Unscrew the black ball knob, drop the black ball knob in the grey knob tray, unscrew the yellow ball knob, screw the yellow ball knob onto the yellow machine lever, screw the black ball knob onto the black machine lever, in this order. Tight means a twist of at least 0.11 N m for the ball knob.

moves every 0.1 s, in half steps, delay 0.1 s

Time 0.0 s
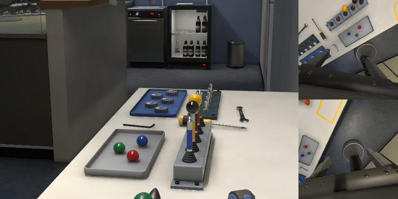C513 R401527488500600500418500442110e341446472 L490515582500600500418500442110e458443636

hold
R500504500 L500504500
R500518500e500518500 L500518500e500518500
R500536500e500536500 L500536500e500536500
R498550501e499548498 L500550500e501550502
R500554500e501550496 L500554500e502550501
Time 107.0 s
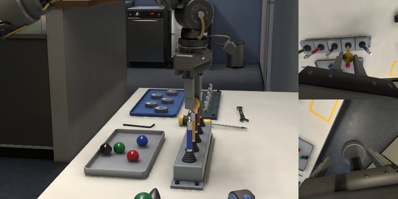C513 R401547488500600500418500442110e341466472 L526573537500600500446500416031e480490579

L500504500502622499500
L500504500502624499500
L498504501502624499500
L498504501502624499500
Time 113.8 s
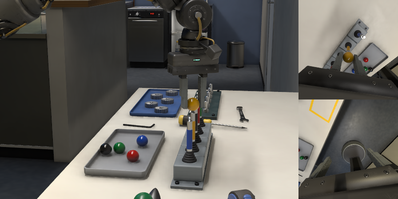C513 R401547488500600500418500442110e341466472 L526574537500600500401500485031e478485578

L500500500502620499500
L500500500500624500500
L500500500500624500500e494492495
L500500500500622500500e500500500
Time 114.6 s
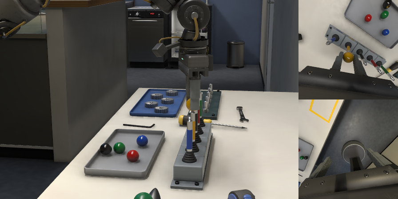C513 R401547488500600500418500442110e341466472 L526574537501600500495500600031e475481576

L500500500501622502500e499500498
L500500500502622499500e500500500
L500500500500624500500e501500502
L500500500500622500500e500500500
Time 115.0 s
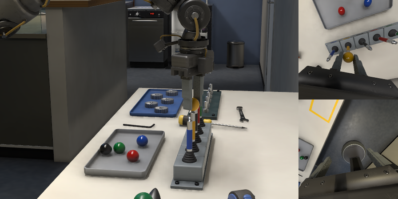C513 R401547488500600500418500442110e341466472 L526574537501600500571499571031e475481576

L500500500500622500500e500500500
L500500500500624500500e500502500
L500500500500622500500e500500500
L500500500502624499500e500500500
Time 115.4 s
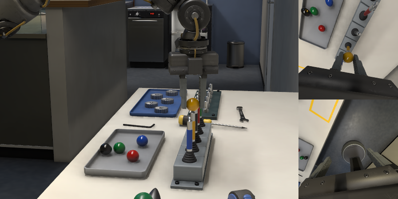C513 R401547488500600500418500442110e341466472 L526574537500600500600500495031e475481576

L500500500502624499500e500500500
L500500500500622500500e500500500
L500500500500624500500e500500500
L500500500500616500500e502502499
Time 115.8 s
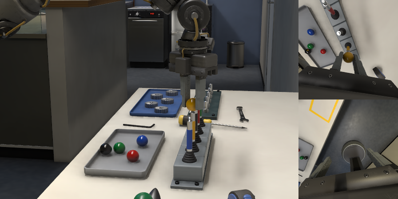C513 R401547488500600500418500442110e341466472 L526574537501600500563500422031e475481576

L500500500500576500500
hold
hold
hold
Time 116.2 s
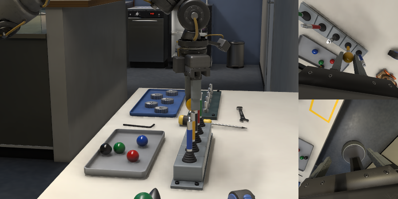C513 R401547488500600500418500442110e341466472 L526574537501600500524500403031e475481576

L500500500500454500514
L500500500500408500509
L500500500500380500500e516524510
L498500501500376500500
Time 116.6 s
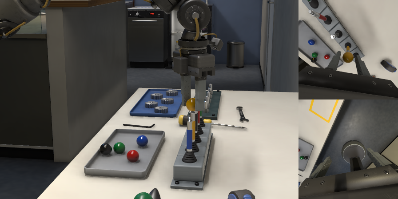C513 R401547488500600500418500442110e341466472 L526574537501600500559500419042e476482577

L500498500500378500500
L498500501500378500500
L500498500500378500500
L498500501500378500500e513526509
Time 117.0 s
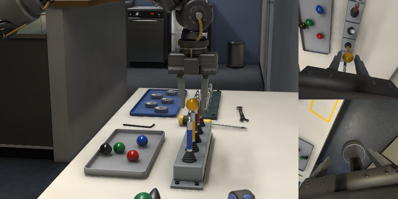C513 R401547488500600500418500442110e341466472 L526574537500600500599500490040e479486578

L500500500499378498500
L500500500499378498500
L500500500500378500500e502508499
L498500499498378501500
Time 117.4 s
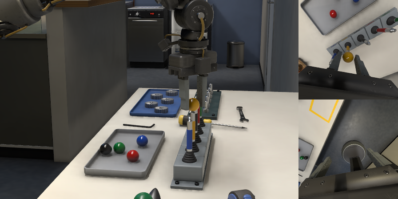C513 R402547488500600500418500442110e341466472 L526574538501600500574499568040e481491580

L498498499500378500500e498498501
L500500500500378500500e498498501
L500498500500378500500e498496499
L500500500500378500500e498498501
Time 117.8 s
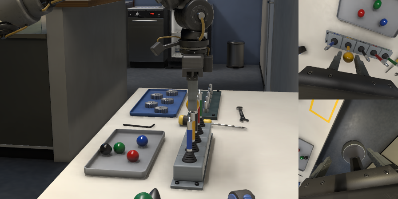C513 R401547488500600500418500442110e341466472 L526574537500600500500500600040e481491580

L500500500499378498500
L500500500499378498500e500498500
L498500501500376500500e498496501
L498498501500378500500
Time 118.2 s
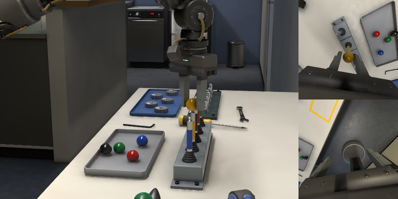C513 R401547488500600500418500442110e341466472 L526574537501600500425500567040e481491580

L498500499498378501500e501500502
L500500500498378501500
L500498500500376500500e498496499
L501500502500376500500
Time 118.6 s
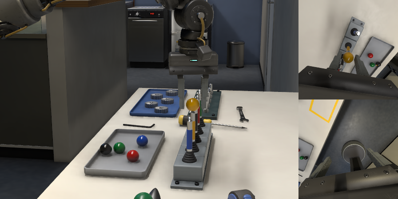C513 R401547488500600500418500442110e341466472 L526574537500600500401500490040e481491580

L499498498500376500500e498498499
L500500500500378500500e497498503
L500498500500378500500
L498500501500392500460e501502502
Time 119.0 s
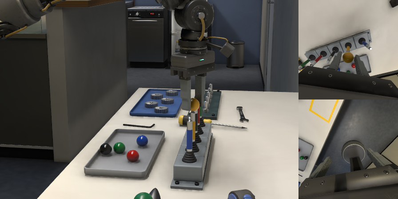C513 R401547488500600500418500442110e341466472 L526574537500600500441501419040e481491580

L498500501500470500500
L500500500500556500500
L500498500500610500500
L500498500500622500500
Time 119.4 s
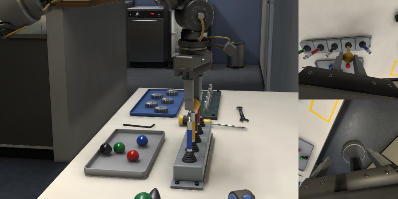C513 R401547488500600500418500442110e341466472 L526574537500600500446501416031e481490579

L500498500500624500500
L500498500500622500500
L500500500500622500500
L500500500502624499500
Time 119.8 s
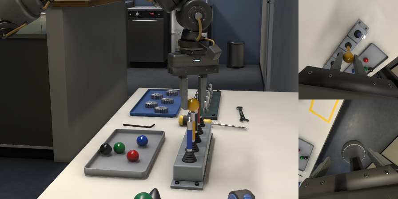C513 R401547488500600500418500442110e341466472 L526574537500600500401500484031e478486579

L500500500502622499500
L500498500502620499500
L500498500500620500500e491488492
L500498500500622500500e497496497
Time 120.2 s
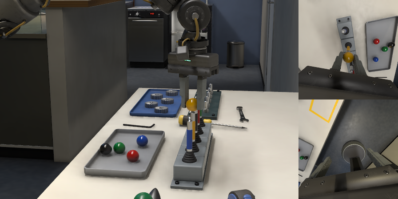C513 R401547488500600500418500442110e341466472 L526574537501600500422500563031e476482576

L500498500502624499500e500500500
L500498500502622499500e499500498
L500498500502622499500e499500498
L500498500500622500500e499500498
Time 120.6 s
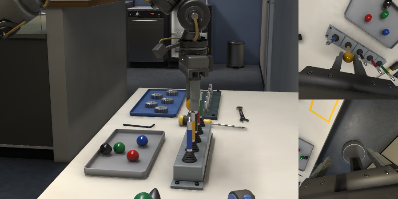C513 R401547488500600500418500442110e341466472 L526574537501600500495500600031e475481576

L500498500500622500500e499498498
L500500500502622499500e499500498
L500500500502622499500e502502499
L500500500502622499500e500502500
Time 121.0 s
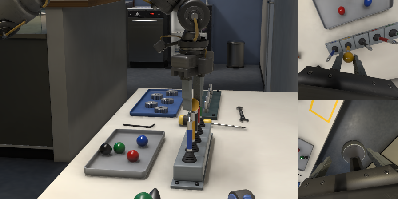C513 R401547488500600500418500442110e341466472 L526574537501600500570499571031e475481576

L500498500500624500500e500500500
L500498500500622500500e500500500
L500498500500624500500e500498500
L500498500500624500500e501500498
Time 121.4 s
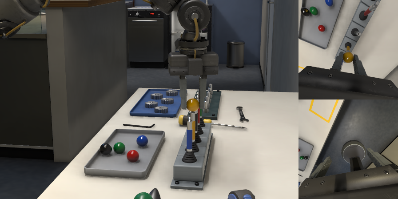C513 R401547488500600500418500442110e341466472 L526574537501600500600499496031e475481576

L500498500502624499500e499500498
L500498500502622499500e499500498
L500498500502622499500e499500498
L500498500501616502500e499500498
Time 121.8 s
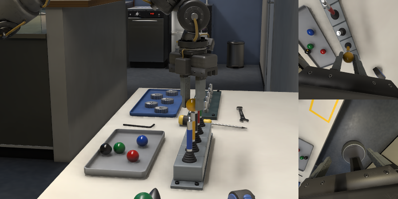C513 R401547488500600500418500442110e341466472 L526574537501600500563500422031e475481576

L500498500501576502500
hold
L500498500502506499500
hold
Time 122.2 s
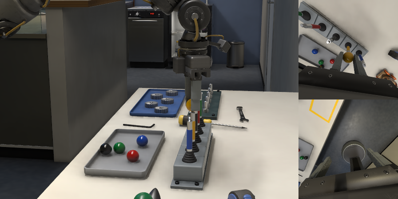C513 R401547488500600500418500442110e341466472 L526574537500600500524500403031e475481576

hold
L500498500500454500514
L500498500500406500509
L500498500499380498500e517524514
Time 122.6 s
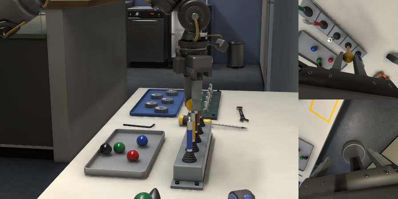C513 R401547488500600500418500442110e341466472 L526574537500600500541500409031e475481576

L500500500499376498500
L498500501500376500500
L498500501500378500500
L500500500500378500500
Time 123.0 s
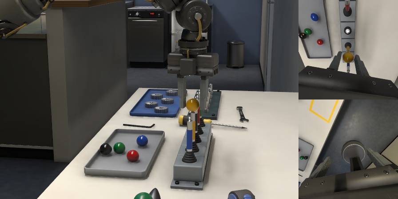C513 R401547488500600500418500442110e341466472 L526574537501600500595499470040e478486578

L498500501500378500500
L500500500500378500500e511526509
L498500501500378500500
L500500500500378500500e504510505
